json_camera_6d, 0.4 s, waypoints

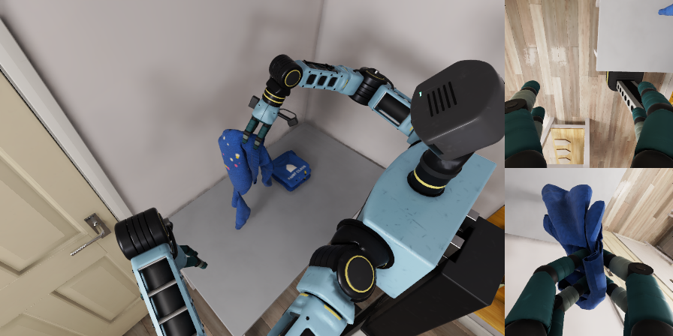R 2 -84 826, -38 73 57, -31 48 -82, 3, tips 18 -6 132, 19 14 132, -19 18 131, -19 -2 130. L -174 249 615, 2 65 76, 72 -54 44, 112, tips 19 66 131, 19 -66 131, -19 -66 131, -19 66 131. Base. Camera 1146, -2 -65 -76
{"right": {"position": [0.002, -0.084, 0.826], "rotation": [0.872, 0.488, -0.047, -0.311, 0.477, -0.822], "gripper": 0.003, "thumb": [0.018, -0.006, 0.132], "index": [0.019, 0.014, 0.132], "middle": [-0.019, 0.018, 0.131], "ring": [-0.019, -0.002, 0.130]}, "left": {"position": [-0.174, 0.249, 0.615], "rotation": [-0.697, -0.538, 0.474, 0.717, -0.539, 0.442], "gripper": 0.112, "thumb": [0.019, 0.066, 0.131], "index": [0.019, -0.066, 0.131], "middle": [-0.019, -0.066, 0.131], "ring": [-0.019, 0.066, 0.131]}, "base": [0.000, 0.000, 0.000]}

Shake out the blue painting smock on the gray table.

{"right": {"position": [-0.008, -0.017, 0.771], "rotation": [0.863, 0.487, -0.138, -0.369, 0.419, -0.830], "gripper": 0.000, "thumb": [0.018, 0.018, 0.117], "index": [0.019, -0.023, 0.110], "middle": [-0.019, -0.013, 0.114], "ring": [-0.019, 0.025, 0.110]}, "left": {"position": [-0.174, 0.249, 0.615], "rotation": [-0.697, -0.539, 0.473, 0.717, -0.539, 0.443], "gripper": 0.112, "thumb": [0.019, 0.066, 0.131], "index": [0.019, -0.066, 0.131], "middle": [-0.019, -0.066, 0.131], "ring": [-0.019, 0.066, 0.131]}, "base": [0.000, 0.000, 0.000]}
